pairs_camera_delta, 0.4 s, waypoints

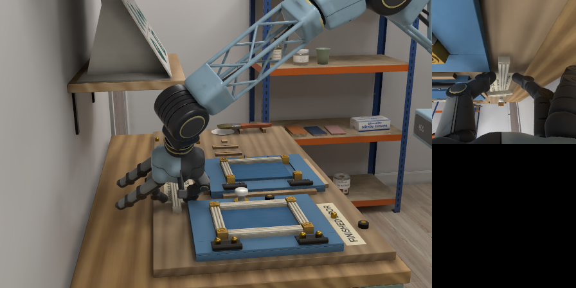R -93 119 1183, -10 64 76, -99 0 -13, 33, tips 0 -29 176, 30 122 159, 0 27 178, -30 122 160. Base. Camera 507, -1 -95 -30

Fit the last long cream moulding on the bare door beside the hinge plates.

position x=+0 y=+0 z=-2 rotation rx=-0.2 ry=-0.1 rz=+0.4 grip=-13 thumb thumb_x=+0 thumb_y=+6 thumb_z=+0 index index_x=+0 index_y=+2 index_z=-2 middle middle_x=+0 middle_y=-8 middle_z=+0 ring ring_x=+0 ring_y=+3 ring_z=-3 | base forward=+1 left=+0 turn_left=+0.0
